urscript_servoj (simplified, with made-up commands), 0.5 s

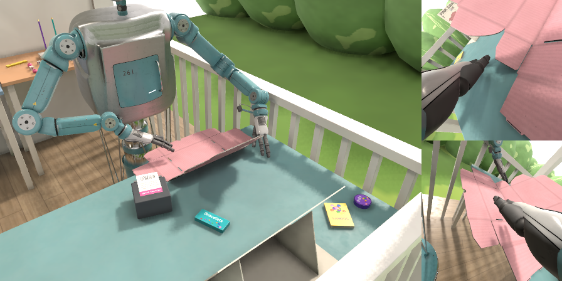R joints 24 47 -74 127 12 -43 35, 268 -55 778, -4 19 -98, 64 76 12, 29, tips 55 104 74, 27 143 97, 4 153 102. L joints 14 44 -15 83 66 -45 -31, 489 364 755, 6 -6 -100, -89 45 -8, 29, tips 55 -104 74, 27 -143 97, 4 -153 102. Torso joints 318. Base. Camera 1408 -536 1628, -69 48 -55, 58 81 -2
right: servoj([0.4102, 0.8209, -1.2887, 2.2110, 0.2137, -0.7436, 0.6164])
right: rq_move(177)
right: set_thumb([0.055, 0.104, 0.074])
right: set_index([0.027, 0.143, 0.097])
right: set_middle([0.004, 0.153, 0.102])
left: servoj([0.2461, 0.7657, -0.2619, 1.4488, 1.1594, -0.7813, -0.5396])
left: rq_move(178)
left: set_thumb([0.055, -0.104, 0.074])
left: set_index([0.027, -0.143, 0.097])
left: set_middle([0.004, -0.153, 0.102])
set_torso([0.318])
set_base([0.000, 0.000, 0.0000])

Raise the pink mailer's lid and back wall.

right: servoj([0.3691, 0.4306, -1.2764, 1.9074, -0.1009, -0.8086, 0.6397])
right: rq_move(176)
right: set_thumb([0.054, 0.104, 0.074])
right: set_middle([0.004, 0.154, 0.102])
left: servoj([0.4773, 0.6112, -0.3517, 1.1572, 1.3718, -0.8390, -1.0120])
left: rq_move(179)
left: set_thumb([0.054, -0.105, 0.074])
set_base([0.000, 0.000, 0.0003])
